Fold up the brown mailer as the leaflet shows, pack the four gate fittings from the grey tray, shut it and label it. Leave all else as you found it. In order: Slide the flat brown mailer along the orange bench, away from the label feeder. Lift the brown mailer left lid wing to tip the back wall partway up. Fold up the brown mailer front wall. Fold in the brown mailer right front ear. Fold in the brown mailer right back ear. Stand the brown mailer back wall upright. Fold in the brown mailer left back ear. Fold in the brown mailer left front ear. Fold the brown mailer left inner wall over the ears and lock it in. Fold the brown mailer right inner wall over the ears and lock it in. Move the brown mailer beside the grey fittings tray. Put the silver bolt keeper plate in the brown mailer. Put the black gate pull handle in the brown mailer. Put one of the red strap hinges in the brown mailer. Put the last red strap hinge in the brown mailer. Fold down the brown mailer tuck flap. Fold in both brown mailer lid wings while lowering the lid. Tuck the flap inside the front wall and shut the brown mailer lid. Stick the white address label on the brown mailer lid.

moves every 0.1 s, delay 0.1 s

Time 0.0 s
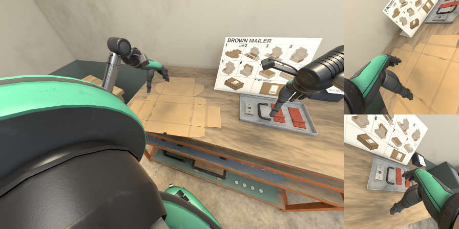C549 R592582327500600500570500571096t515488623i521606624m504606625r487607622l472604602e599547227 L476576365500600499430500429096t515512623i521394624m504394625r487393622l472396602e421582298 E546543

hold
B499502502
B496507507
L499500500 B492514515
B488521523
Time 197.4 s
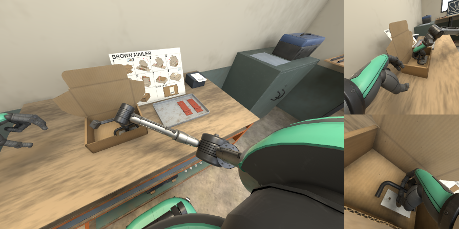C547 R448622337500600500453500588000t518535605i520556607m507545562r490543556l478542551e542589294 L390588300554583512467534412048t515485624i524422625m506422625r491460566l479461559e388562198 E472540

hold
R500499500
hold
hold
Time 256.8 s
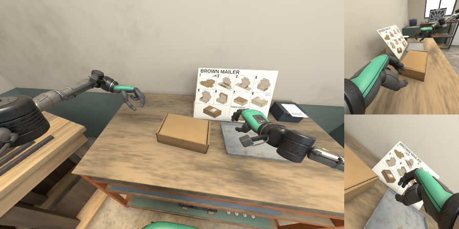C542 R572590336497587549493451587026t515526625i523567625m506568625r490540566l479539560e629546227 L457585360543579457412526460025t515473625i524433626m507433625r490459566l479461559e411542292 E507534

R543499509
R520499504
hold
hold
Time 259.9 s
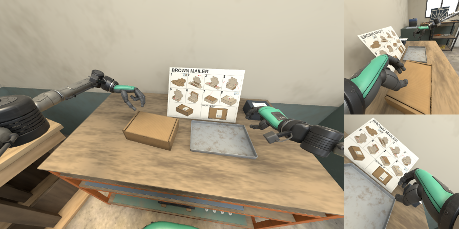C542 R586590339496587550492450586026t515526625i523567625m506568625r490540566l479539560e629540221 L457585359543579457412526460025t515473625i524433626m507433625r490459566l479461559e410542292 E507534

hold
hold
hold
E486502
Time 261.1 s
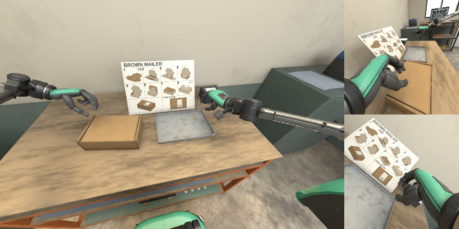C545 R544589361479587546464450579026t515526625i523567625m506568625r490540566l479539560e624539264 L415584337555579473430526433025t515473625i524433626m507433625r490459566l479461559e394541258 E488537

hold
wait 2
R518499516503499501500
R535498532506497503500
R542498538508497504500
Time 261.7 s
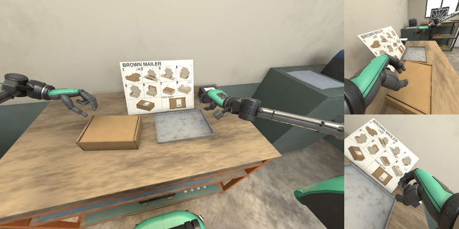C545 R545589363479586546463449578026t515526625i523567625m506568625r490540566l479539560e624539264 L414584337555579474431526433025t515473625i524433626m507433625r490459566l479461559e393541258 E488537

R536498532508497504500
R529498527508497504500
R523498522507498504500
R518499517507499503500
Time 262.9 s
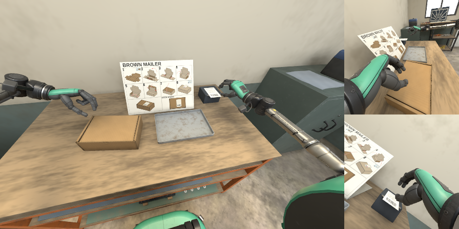C545 R577586393462559571472420552026t515526625i523567625m506568625r490540566l479539560e611572265 L414584337555579474431526433025t515473625i524433626m507433625r490459566l479461559e393541258 E488537

hold
hold
hold
hold
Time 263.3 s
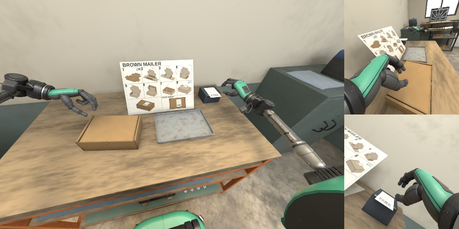C545 R580587396461554574475416548026t515526625i523567625m506568625r490540566l479539560e607576267 L414584337555579474431526433025t515473625i524433626m507433625r490459566l479461559e393541258 E488537

hold
hold
R501499500
hold
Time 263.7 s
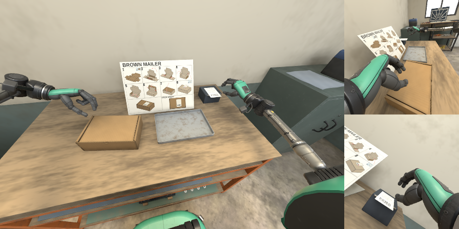C545 R580587396462555574475416549026t515526625i523567625m506568625r490540566l479539560e607576267 L414584337555579473431526433025t515473625i524433626m507433625r490459566l479461559e393541258 E488537

hold
hold
R498517500
R497533501
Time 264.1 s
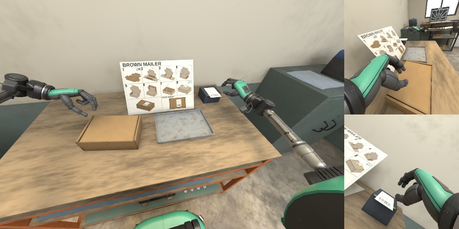C545 R580587396462555575475416548026t515526625i523567625m506568625r490540566l479539560e607576267 L414584337555579474431526433025t515473625i524433626m507433625r490459566l479461559e393541258 E488537

R495542503
R495535507
R492525513
R490513519
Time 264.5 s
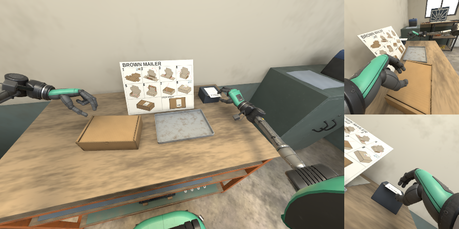C545 R578602398461554574475416548026t515526625i523567625m506568625r490540566l479539560e599581270 L414584337555579474431526433025t515473625i524433626m507433625r490459566l479461559e393541258 E488537

R490504520
R492501515
R496499508
hold
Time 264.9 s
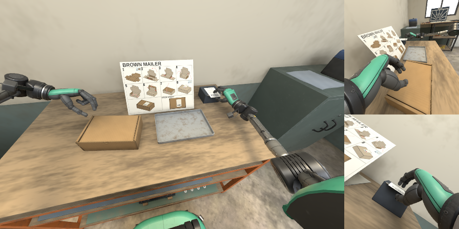C545 R574604405461554574475416548026t515526625i523567625m506568625r490540566l479539560e592580278 L414584337555579474431526433025t515473625i524433626m507433625r490459566l479461559e393541258 E488537

hold
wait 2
Rt500505499i500498500m500497500
Rt500507499i500496500m500495500
Rm500495500
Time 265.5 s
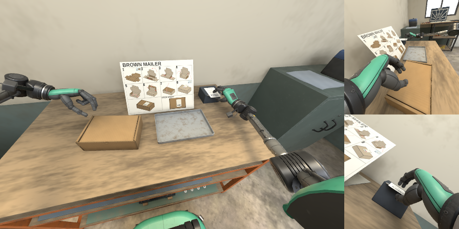C545 R574604405461555574475416548025t515527625i523567625m506567625r490540566l479539560e592580279 L414584337555579474431526433025t515473625i524433626m507433625r490459566l479461559e393541258 E488537

Rt500504500i500496500m500495500
Rt500503500i500496500m500495500
Ri500496500m500495500
Rt500503500i500495500m500495500
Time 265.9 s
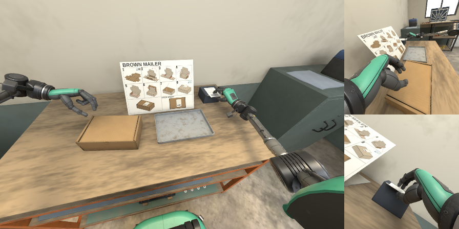C545 R574604405461555574475416548013t515533624i523562625m506561625r490540566l479539560e592580279 L414584337555579474431526433025t515473625i524433626m507433625r490459566l479461559e393541258 E488537

Rt500503500i500495500m500495500
Rt500503500i500495500m500494500
Rt500504500i500495500m500494500
Rt500504500i500495500
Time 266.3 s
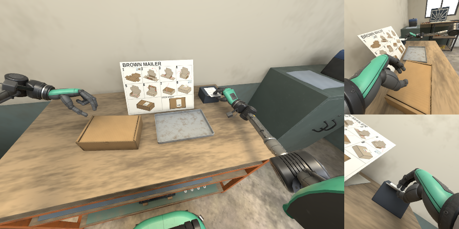C545 R574604405461555574475416548004t515537624i523556625m506554626r490540566l479539560e592580279 L414584337555579474431526433025t515473625i524433626m507433625r490459566l479461559e393541258 E488537

Rt500499500i500498500m500498499
Rt501512495i499495497m499493495r500500499l500500499
Rt503525489i497489494m498487492r500500497l501500497
Rt504533483i496485492m498483490
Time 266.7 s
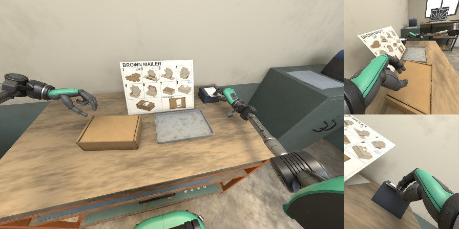C545 R574604405461554574475416548000t515538624i523553625m506552626r490540566l479539559e592580279 L414584337555579474431526433025t515473625i524433626m507433625r490459566l479461559e393541258 E488537

Rt505530485r500500497
Rt505528485m502484490r500500497l501500498
Rt504527486i501484493l500500498
Rr500500497l500500498
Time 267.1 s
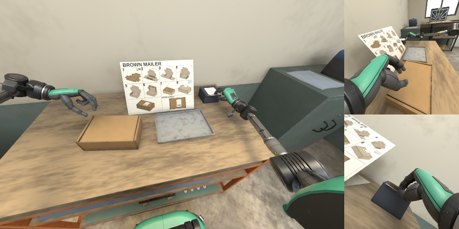C545 R574603406461554575475416548000t516542623i518553624m506552625r490540562l479539556e592580279 L414584337555579474431526433025t515473625i524433626m507433625r490459566l479461559e393541258 E488537

Rm498483490r500500497l500500498
R501501497t503527486l500501498
R501497495t502527486r500501498l500501498
R502493492
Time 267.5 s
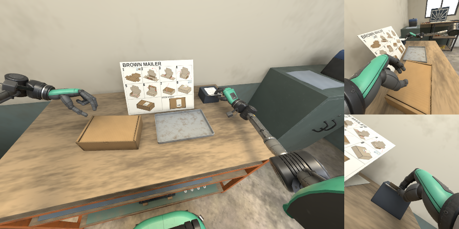C545 R574603405461554575475416548000t515542623i517552624m506551625r491540559l479539553e592580279 L414584337555579474431526433025t515473625i524433626m507433625r490459566l479461559e393541258 E488537

R502488490
R503481489i502484492r499501498l500501499
R502472491
R501465492e519493487
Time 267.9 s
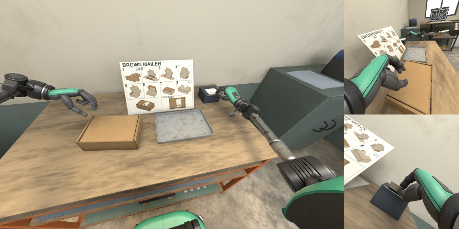C545 R575599403462555574475416548000t515542623i518552624m506550625r490541557l479540552e596580275 L414583337555579474431526433025t515473625i524433626m507433625r490459566l479461559e393541258 E488537

R501462492t500527485i499487493r500502499l500501499e520489488
R500460490e523485488
R497458485500499501500i498488495
R490456477500498501500
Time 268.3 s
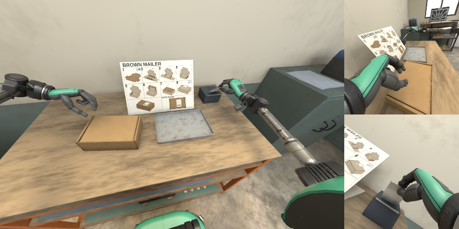C545 R575585399462555575475416549000t516542623i524552624m507550625r490543556l478542551e605576269 L414584337555579474431526433025t515473625i524433626m507433625r490459566l479461559e393541258 E488537

R482453467500497502500
R473451461500497502500 L495501497503502504500
R466452460500496502500 L485505492508505512500
R459454462499497502500 L476508488512508519500
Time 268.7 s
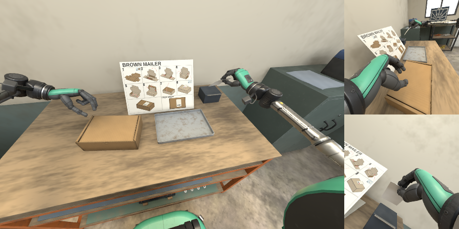C545 R569566387459554573476416548000t516542623i525552625m507550625r490543556l478542551e617565260 L414584337554580474430526434025t515473625i524433626m507433625r490459566l479461559e393540257 E488537

R453458464499497503500 L472510486514510522500
R447465468 L477508488512509518500
R445472472499498502500 L488505494507505510500
R447480477499499502500 L497501499
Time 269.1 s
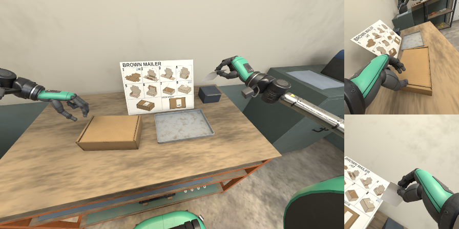C545 R551550373455553571477416548000t516542623i525552625m507550625r490543556l478542551e625550257 L403588332528595484417515446025t515473625i524433626m507433625r490459566l479461559e387536250 E488537

R454489484
R459495488500500502500
R459498489500501502500
R450504488499502502500
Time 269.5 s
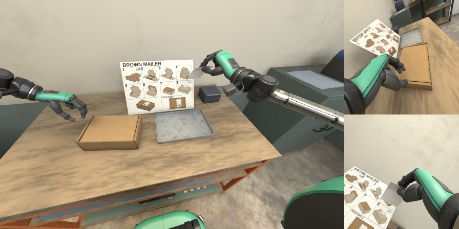C545 R532544365453553571478416549000t516542623i525552625m507550625r490543556l478542551e624545263 L402588332525596485416514448025t515473625i524433626m507433625r490459566l479461559e387536249 E488537

R439510488t500526486
R431517488499502501500e453553536
R431521489500503501500e445552531
R433526488500504502500e440549523
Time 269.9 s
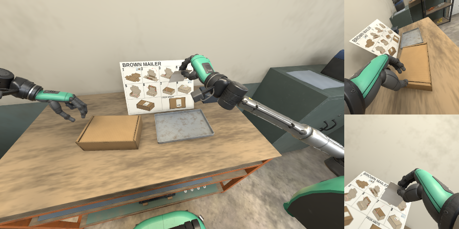C545 R509548360454553571481416551000t516542623i525552625m507550625r490543556l478542551e610563275 L402588332525596485416514448025t515473625i524433626m507433625r490459566l479461559e387536249 E488537

R435529488500504502500
R437531487500504501500
R438532486499505501500e437535501
R438533483499505501500e438529497
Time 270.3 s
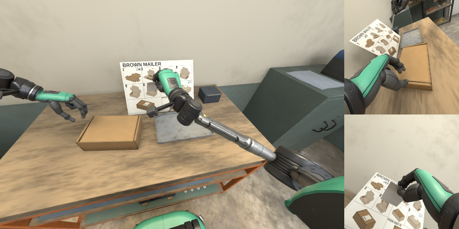C545 R483559355457553573485416552000t516542623i525552625m507550625r490543556l478542551e585582281 L402588332525596485416514448025t515473625i524433626m507433625r490459566l479461559e387536249 E488537

R438533481500505501500e438523492
R439532477500506501500e438519488
R440530473500507501500e438513486
R440527469500507501500e438508484
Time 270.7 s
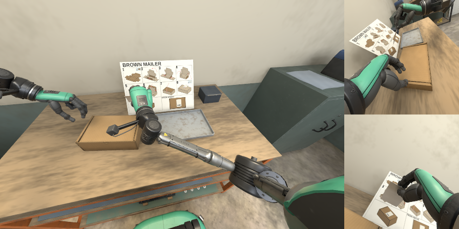C545 R459572347462553576491416553000t516542623i525552625m507550625r490543556l478542551e560591278 L402588332525596485416514448025t515473625i524433626m507433625r490459566l479461559e387536249 E488537

R443522467500506501500e442500486
R462513476500504501500e461496493
R484505489
hold
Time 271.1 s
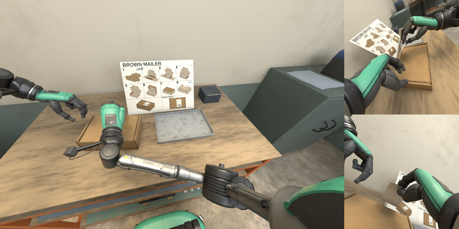C545 R438581335468552579496416554000t516542623i525552625m507550625r490543556l478542551e539593273 L402588332525596485416514448025t515473625i524433626m507433625r490459566l479461559e387536249 E488537

hold
hold
hold
R501506498500501499500e502497505
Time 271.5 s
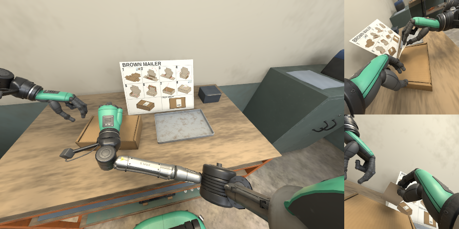C545 R437581335468552579497416554000t516542623i525552625m507550625r490543556l478542551e538592273 L402588332525596485416514448025t515473625i524433626m507433625r490459566l479461559e387536249 E488537

R502512496500502498500e503496508
R503515494500502497500e503498504
R503516492e502502498 L501500500
R502517489 L505500502501501501500
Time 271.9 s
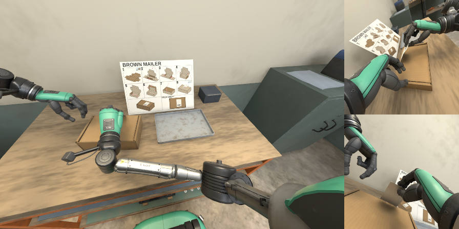C545 R438585333471553580496416554000t516542623i525552625m507550625r490543556l478542551e539591275 L402588332525596485416514448025t515473625i524433626m507433625r490459566l479461559e387536249 E488537

R501518487 L513502505502504504500
R501517487t500526487i496488494m498484490 L531505513506509509500
R501517488 L549508521510514514500
R501515490 L558510525511516516500
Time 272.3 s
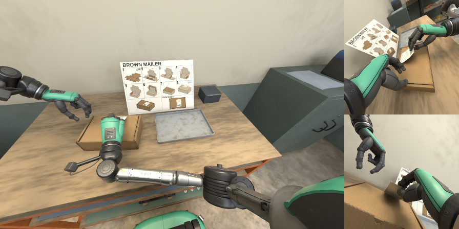C545 R439592329472553580495416554000t516542623i524552625m507550625r490543556l478542551e540593272 L407590334519597487412511453025t515473625i524433626m507433625r490459566l479461559e388535251 E488537

R501513492 L556511523510515515500
R501508496 L544515515507510509500
L533517507504505504500
L525519502
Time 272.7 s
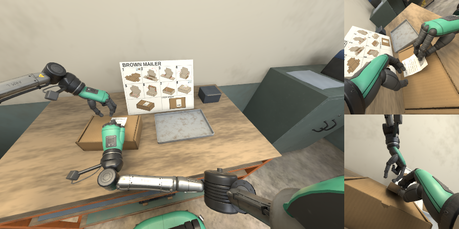C545 R439597326471553580495416554000t515542623i524552624m506550625r490543556l478542551e540595270 L428594344498600498404498472025t515473625i524433626m507433625r490459566l479461559e394534259 E488537

L522519501
L514513500
hold
Ri496487493m499484489
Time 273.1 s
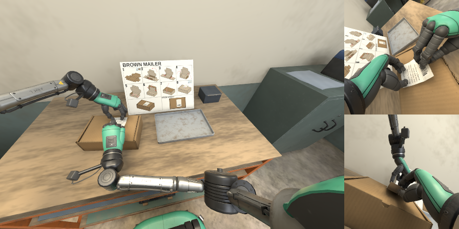C545 R439597326472553580495416554000t515542623i524552624m506550625r490543556l478542551e540595270 L436601345497600499404497473025t515473625i524433626m507433625r490459566l479461559e397537262 E488537

hold
hold
L501503500
L501508500
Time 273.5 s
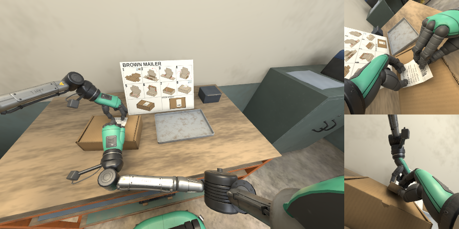C545 R439597326472553580495416554000t515542623i522552624m506550625r490543556l478542551e540595270 L436602345498600499404497473025t515473625i524433626m507433625r490459566l479461559e397537262 E488537

L500512500
L499514500t500499499i500499500
L499513500m499498500
L499510500t499499499
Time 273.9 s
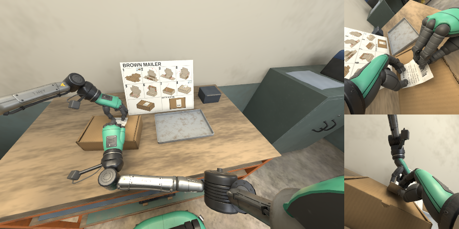C545 R439598326472553580495416554000t515542623i522552624m506550625r490543556l478542551e540595271 L437602345498600500404498472025t515474625i524434625m507435625r490459566l479461559e397538263 E488537

L498509500t499498500m499497501
L498508499i500498501
Lt500496499i499500500m500500501
Lt500491498i499503499m500503499r500500497l500500498
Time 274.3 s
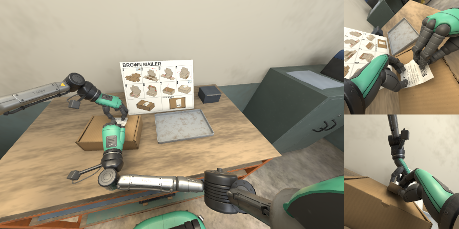C545 R439597326472553580495416554000t515542623i522552624m506550625r490543556l478542551e540595270 L437602345498600500404498473025t515474624i524434625m506434625r490459566l479461559e397538262 E488537

L499508500t501488497i499505499m500505499l501500497
Lr500500497
Lr500500497l501499497
Rt500519491i498489495m499488492 Lt500497499i501500500m501500500r500500497
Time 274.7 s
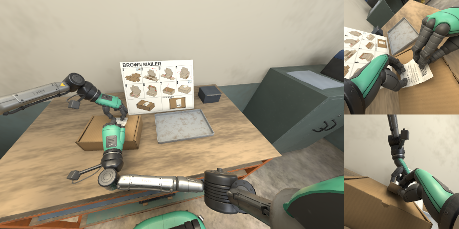C545 R439597326472553580495416554000t515542623i522552624m506550625r490543556l478542551e540595270 L437603345498600500404498472015t516468623i523438624m506438624r490459564l479461557e397538262 E488537

Rt500507498i500496499m500496498 L499506499t500501501i500498501m501498501l500500498
Rt500499500i500501500m500501500 Lt499503501i500497501m500497501r500500497l500500498
Rt500499500i500501500m500501500 Lt499504501m500496501r500499498l500499499
Rt500498500i500502500m500502500 L498507499t499505502i501496501r500499500l500499500
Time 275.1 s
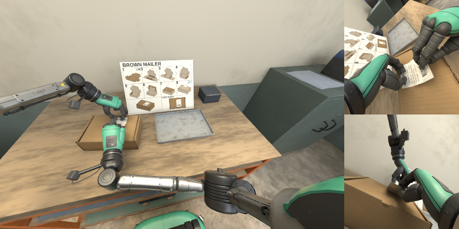C545 R439597326471553580495416554000t515541623i522553625m506551625r490543556l478542551e540595270 L437603345498600500404498472011t516465622i523438624m506438623r490459560l479460554e397538262 E488537

Rt500498500i500502500m500502500 Lt499506502l500500502
Rt500494500i500506500m500507500r500499501l500499501 Lr500500502
Rt500490501i501508501m500510500r500499502 Lt499507502m500498501r500501502l501501502
Rt499488501m500509500r500498506l501498505 Lr500501502l501501502
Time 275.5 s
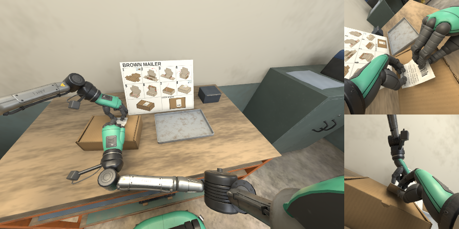C545 R439597326471553580495416554002t515538623i522556624m506555625r490543556l478542551e540595270 L437603345498600500404498472012t516464622i523438624m506436624r490459561l478460555e397538262 E488537

Rt499490501i501504500r500499504l501499503 Lr500500502
Rt499493501i501502500r500497504l501499506 Lr500500502l500500502
Rr500499505 Li500496501m500498501
Rl500499504
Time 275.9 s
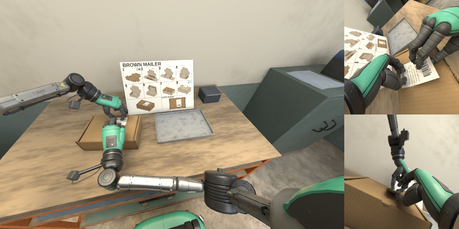C545 R439597326471553580495416554022t515526624i523562625m506563625r490541561l479540555e540595270 L437603345498600500404498472013t516465623i523437624m506436624r490459563l479461557e397538262 E488537

Rt499500500i500501500l500500502
Rt499502500r500500502l500500501
Rt499503500r500500501 Lt500506501
Lr500500501
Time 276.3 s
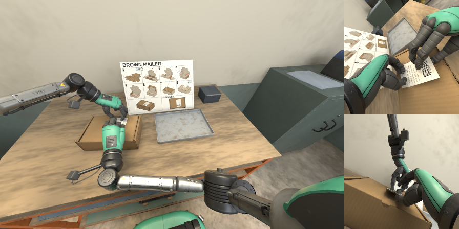C545 R439597326471553580495416554024t515524625i524564625m506564625r490540565l478539559e540595270 L437603345498600500404498472015t515466623i523437624m506436624r490459564l479461558e397538262 E488537

R500500499t500503499 Lm500498501
R500500497
R500500495t499502499
R500499492t499502500
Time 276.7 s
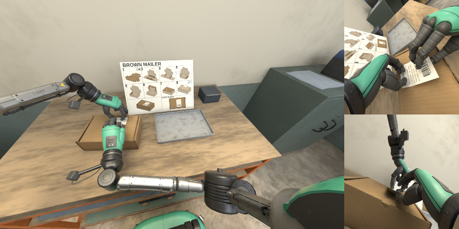C545 R439597326472553580495416554021t515528624i524564625m506564625r490540566l478539559e540595270 L437603345498600500404498473017t515468623i523437624m506436624r490459565l479461558e397538262 E488537

R500499489
R500499488 L499507500t500500501i501497501r500500499
R500499486t501501500 Lt500498500i501498501m500499501r500500498l500500499
R500498485 Lt500497500i500499501m500500501r500500497l500500498
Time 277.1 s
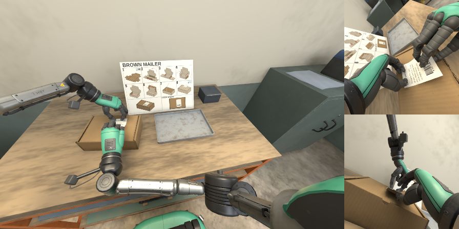C545 R439597323472553580495416554019t514529624i524564625m506564625r490540566l478539559e541596269 L437603345498600500404498473020t516471624i523437624m506435624r490459565l479461558e397538262 E488537

R499499489 Lt499500500i500498501
R499499494t502501499 Lm500499501
Lt499502501
Rt501500500 Lt499503501m500498501r500500501
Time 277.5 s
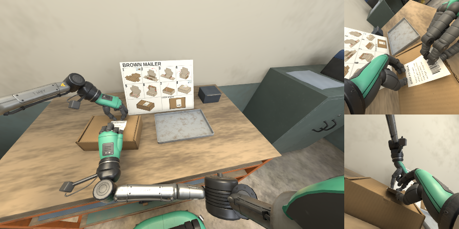C545 R439597318471553580495416554019t515530624i524564625m506564625r490540566l478539559e541596267 L437603345498600500404498473017t516469623i523438624m506436624r490459562l478461556e397538262 E488537

Li500496501l501500501
hold
Rt499500500 Lr500500501
R500501502 Ll500500501
Lr500500501
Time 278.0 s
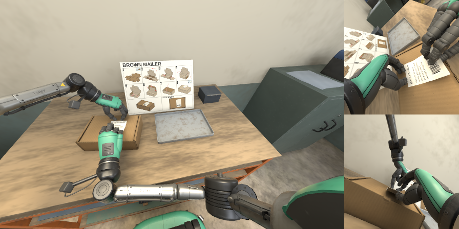C545 R439597318471553580495416554019t515530624i524564625m506564625r490540566l478539559e541596267 L437603345498600500404498473017t516468624i523437624m506436624r490460563l479461557e397538262 E488537

hold
Ll500500501
hold
Lt499504501
R499501501 L498504500r500500501
L498498500i501496501
L499495500
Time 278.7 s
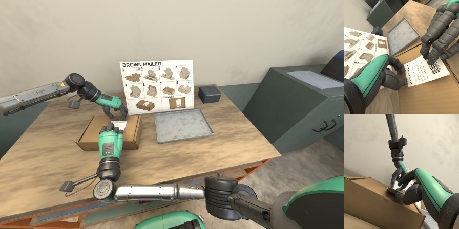C545 R439597319472553580495416554019t515530624i524564625m506564625r490540566l478539559e541596267 L437602345498600499404498473019t515469624i523437624m506435625r490460565l479461558e397538262 E488537

hold
R500499500 Lt500502500m500499500r500500501l500500501
R500499502 L500499499
Lt500501500
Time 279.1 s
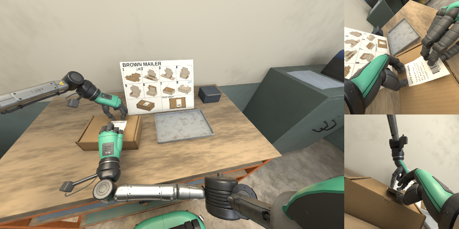C545 R439597319471553580495416554019t515530624i524564625m506564625r490540566l478539559e541596267 L437601345498600499404497473024t515473625i524434625m506434625r490460565l478461559e396537262 E488537

hold
hold
R500500503 L500496500
R499499506 L500492500
